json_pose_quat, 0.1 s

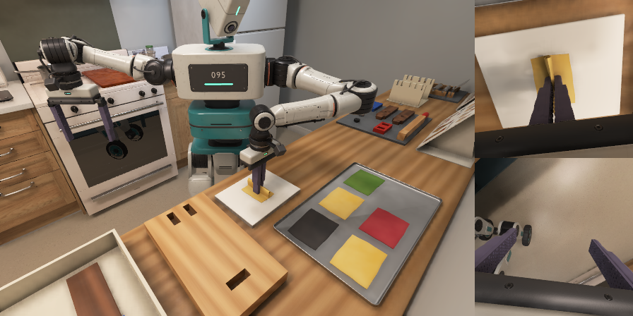R 316 -409 197, 0 0 -100, 0 -100 0, 128. L 374 137 30, 0 0 -100, 69 -72 0, 4. Base. Camera 1004 86 565, -84 -2 -55, -2 100 -1
{"right": {"position": [0.316, -0.409, 0.197], "rotation": [0.000, -1.000, -0.001, 0.000], "gripper": 0.128}, "left": {"position": [0.374, 0.137, 0.030], "rotation": [0.001, 0.927, 0.374, -0.001], "gripper": 0.004}, "base": [0.000, 0.000, 0.000]}

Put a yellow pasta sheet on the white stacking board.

{"right": {"position": [0.317, -0.409, 0.197]}, "left": {"position": [0.374, 0.137, 0.028], "gripper": 0.044}}
